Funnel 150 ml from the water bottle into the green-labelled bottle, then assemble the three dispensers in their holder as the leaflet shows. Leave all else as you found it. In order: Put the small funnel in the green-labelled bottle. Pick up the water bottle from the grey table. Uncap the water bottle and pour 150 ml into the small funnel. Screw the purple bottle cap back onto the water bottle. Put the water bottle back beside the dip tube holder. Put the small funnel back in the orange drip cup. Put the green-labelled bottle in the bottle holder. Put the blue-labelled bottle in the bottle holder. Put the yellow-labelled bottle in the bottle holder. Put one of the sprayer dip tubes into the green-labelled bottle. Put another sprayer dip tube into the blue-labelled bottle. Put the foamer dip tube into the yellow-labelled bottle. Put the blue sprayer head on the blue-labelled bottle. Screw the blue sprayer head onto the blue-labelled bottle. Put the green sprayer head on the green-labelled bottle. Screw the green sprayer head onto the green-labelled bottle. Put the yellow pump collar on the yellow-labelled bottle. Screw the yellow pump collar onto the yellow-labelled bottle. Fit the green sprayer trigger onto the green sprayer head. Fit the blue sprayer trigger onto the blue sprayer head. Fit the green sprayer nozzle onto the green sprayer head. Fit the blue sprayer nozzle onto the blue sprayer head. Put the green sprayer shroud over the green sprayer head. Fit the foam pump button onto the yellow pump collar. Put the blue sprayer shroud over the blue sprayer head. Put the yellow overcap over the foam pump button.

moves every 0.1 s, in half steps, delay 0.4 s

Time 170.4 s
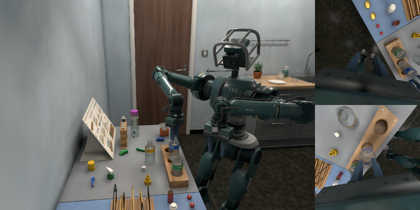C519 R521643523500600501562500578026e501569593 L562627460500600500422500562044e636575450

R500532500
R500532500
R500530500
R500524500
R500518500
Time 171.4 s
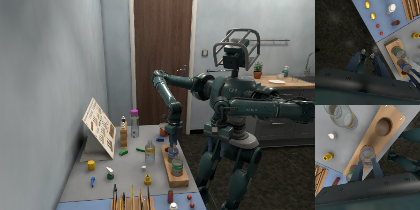C519 R520655524500600501562500579026e500575591 L562627461500600500422500562044e636575450

hold
R500500500
hold
hold
hold
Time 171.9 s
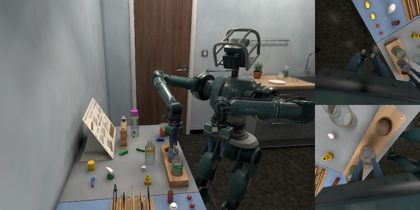C519 R520655524500600501562500579026e500575591 L562627461500600500422500562044e636575450

R500500500500500500518
hold
hold
hold
hold
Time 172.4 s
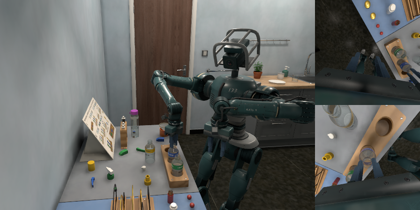C519 R520655524500600501562500579026e500575591 L562627461500600500422500562044e636575450

hold
hold
hold
R500490500
R500466500
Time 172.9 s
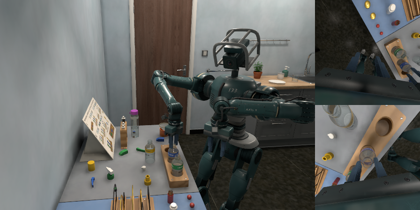C519 R520655524500600501562500579041e500575591 L562627461500600500422500562044e636575450

R489442502
R462434513500498500500
R430444526500494500504
R402464536498492499500
R387486540498492499500
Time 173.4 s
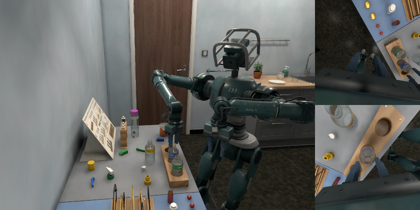C519 R520652524500600501562500579044e500574591 L562627460500600500422500562044e636575450

R389508541500494500500
R409530536502494501500
R444548523
R473550511499498502500
R491528503
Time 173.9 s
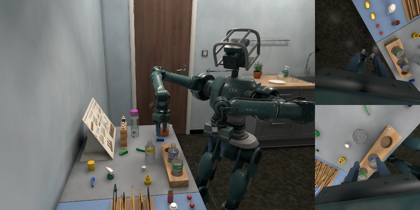C519 R501640531500600500558500582048e498571604 L562627461500600500422500562044e636575450

R499508502
hold
hold
R501502498
R504508498502500501495
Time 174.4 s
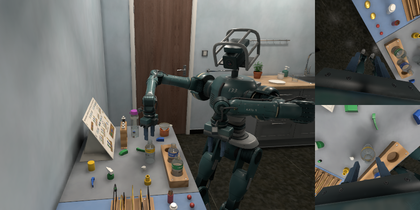C519 R487650536500600500555500583048e496578609 L562627460500600500422500562044e636575450

R504520498
R503528499500500500496
R500528500
R499524502
R500514500
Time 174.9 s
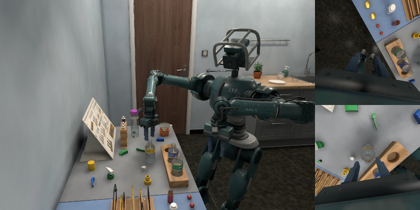C519 R487650536499600500555500583044e496578608 L562627461500600500422500562044e636575450

hold
hold
R500500500501500498495
Re502492497
R500500500500500500495
